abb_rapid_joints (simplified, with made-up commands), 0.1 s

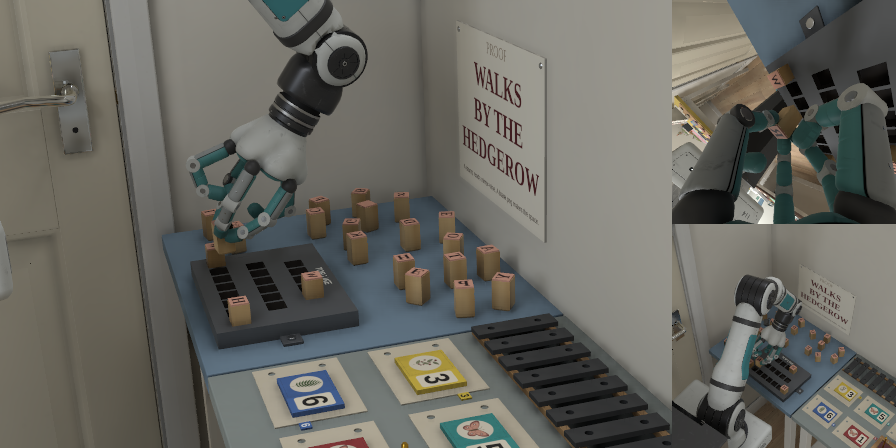R joints -12 39 102 16 72 95, 444 152 91, -57 14 -81, -7 -99 -12, 16, tips 0 -23 147, 26 -9 108, 7 10 147, -7 10 147, -26 -8 108. Torso joints 670. Camera 107 -1126 559, 33 88 -34, 93 -37 -6
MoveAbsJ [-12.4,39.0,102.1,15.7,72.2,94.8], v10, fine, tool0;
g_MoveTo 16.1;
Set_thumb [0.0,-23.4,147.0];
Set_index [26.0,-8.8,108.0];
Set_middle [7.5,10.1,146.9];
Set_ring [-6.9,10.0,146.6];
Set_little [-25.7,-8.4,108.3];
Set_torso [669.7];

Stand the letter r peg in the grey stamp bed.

MoveAbsJ [-11.9,40.0,102.3,15.7,73.3,99.3], v100, fine, tool0;
g_MoveTo 1.4;
Set_thumb [0.0,-13.8,142.6];
Set_index [26.1,-8.9,108.0];
Set_middle [4.3,2.9,142.7];
Set_ring [-3.5,3.4,142.5];
Set_little [-26.2,-8.4,108.8];
